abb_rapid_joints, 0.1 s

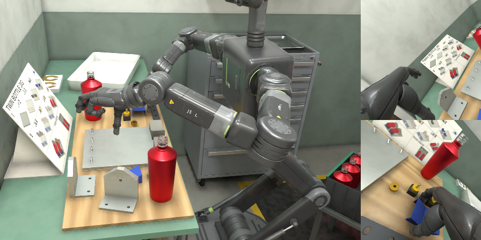R joints 76 74 -91 131 38 -64 73, 411 -281 36, 0 0 -100, 100 -5 0, 73, tips 15 3 125, 24 91 126, 6 91 125, -10 40 66, -21 39 60. L joints 92 68 -70 100 90 -45 2, 573 280 288, 36 -22 -91, -78 46 -42, 96, tips 16 12 123, 24 -105 124, 6 -106 125, -10 -40 66, -21 -39 60. Torso joints 253. Base. Camera 545 1196 762, -19 -87 -46, -98 19 5
T_ROB_R: MoveAbsJ [75.5,74.3,-91.1,130.8,37.7,-63.6,72.8], vmax, fine, tool0;
T_ROB_R: g_MoveTo 73.4;
T_ROB_R: Set_thumb [15.2,2.5,124.8];
T_ROB_R: Set_index [23.6,91.3,125.6];
T_ROB_R: Set_middle [5.9,90.7,125.3];
T_ROB_R: Set_ring [-9.8,40.3,66.1];
T_ROB_R: Set_little [-21.5,39.1,59.7];
T_ROB_L: MoveAbsJ [91.6,68.0,-70.2,100.0,90.0,-45.3,2.4], vmax, fine, tool0;
T_ROB_L: g_MoveTo 96.0;
T_ROB_L: Set_thumb [15.5,12.1,123.1];
T_ROB_L: Set_index [24.0,-105.4,124.2];
T_ROB_L: Set_middle [6.3,-106.5,125.1];
T_ROB_L: Set_ring [-9.9,-39.9,66.2];
T_ROB_L: Set_little [-21.1,-39.4,59.6];
Set_torso [253.1];
Set_base [0.0,0.0,0.0];

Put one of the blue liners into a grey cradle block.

T_ROB_R: MoveAbsJ [75.0,74.1,-91.3,130.4,37.0,-63.3,73.2], vmax, fine, tool0;
T_ROB_R: Set_thumb [15.5,2.3,124.7];
T_ROB_R: Set_index [23.5,90.7,125.5];
T_ROB_R: Set_middle [5.9,90.8,125.3];
T_ROB_R: Set_ring [-9.9,40.1,66.4];
T_ROB_R: Set_little [-21.3,39.1,60.0];
T_ROB_L: Set_thumb [15.6,12.1,123.2];
T_ROB_L: Set_index [23.9,-105.7,125.0];
T_ROB_L: Set_middle [6.3,-106.5,125.0];
T_ROB_L: Set_ring [-9.9,-39.8,66.2];
T_ROB_L: Set_little [-20.8,-39.4,59.7];
